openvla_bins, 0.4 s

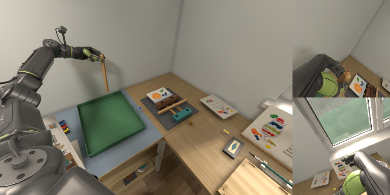R 441 60 181, -12 -15 98, 99 -3 12, 96, tips 15 -12 123, 21 106 124, 4 106 125, -13 107 122, -28 104 102. L -257 -222 653, 86 42 28, -7 64 -76, 10, tips 14 -34 124, 23 -59 125, 6 -59 125, -11 -43 55, -22 -42 50. Base. Head 29 41. Camera 627, 0 -75 -66

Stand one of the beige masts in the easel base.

128 128 128 128 128 128 255 128 128 128 128 128 128 128 128 128 128 128 128 128 128 128 103 134 134 105 113 93 0 128 128 128 128 128 128 128 128 128 128 128 128 128 128 128 128 128 128 128 128
